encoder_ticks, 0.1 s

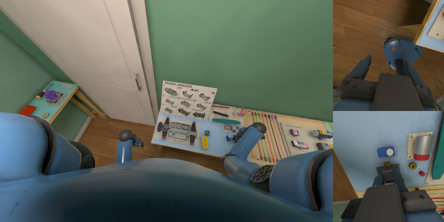R joints 44 14 73 0 -87 -134, 399 -522 864, 0 0 -100, 100 0 0, 29. L joints 11 -29 122 0 -93 -11, 255 250 904, 0 0 -100, 0 -100 0, 94. Torso joints 818. Base. Camera 97 7 1727, 49 5 -87, 11 -99 0
2548,2212,2878,2048,1056,523,29,2174,1723,3435,2048,987,1922,94,818,0,0,2048

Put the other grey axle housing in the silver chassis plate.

2535,2190,2960,2048,994,536,0,2175,1723,3435,2048,988,1921,94,818,0,0,2048
